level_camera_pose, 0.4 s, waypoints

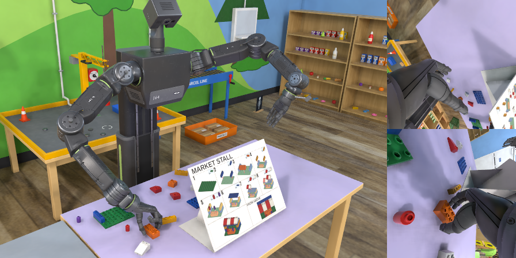R -129 846 1111, 28 91 -31, 75 0 66, 46, tips 13 10 105, 20 68 105, 5 69 105, -8 34 56, -18 33 50. L 378 564 1523, -57 60 -56, -1 -69 -73, 81, tips 13 10 103, 18 -89 104, 3 -90 105, -11 -90 102, -24 -88 86. Base. Camera 865, 1 37 93, 100 -3 0
R468711528528591469575500566046t500500500i500500500m500500500r500500500l500500500 L594641631443560444499431427081t500500500i500500500m500500500r500500500l500500500 B500500500

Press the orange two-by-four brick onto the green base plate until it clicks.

R468712528528591468575500566034t500508499i500492500m500491500
